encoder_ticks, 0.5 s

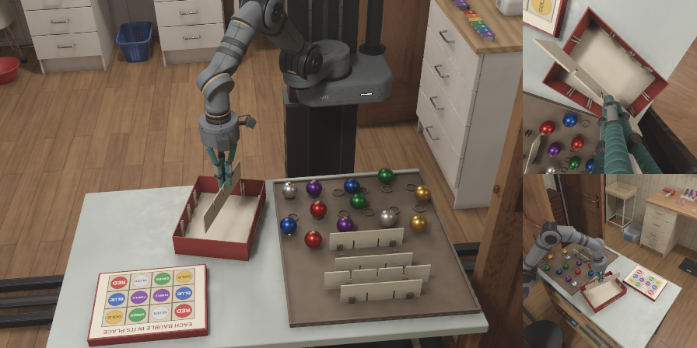R joints 40 -2 33 93 -16 62 -32, 497 -346 150, 2 -1 -100, -39 -92 0, 8. Torso joints 774. Base. Camera 1797 -290 1164, -79 3 -61, 7 100 -4
2502,2027,2421,3108,1864,2752,1682,8,774,0,0,2048

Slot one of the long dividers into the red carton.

2558,2028,2457,3064,1861,2760,1527,6,774,0,0,2048
